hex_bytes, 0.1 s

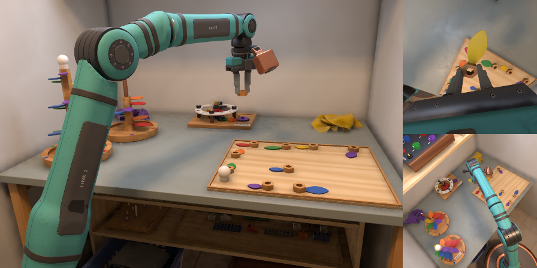R 142 231 1206, 1 100 0, 90 -1 44, 32. Base. Camera 456, -1 31 95, 100 4 0

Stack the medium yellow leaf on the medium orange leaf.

90C74177D80680B7B4BA8800800800
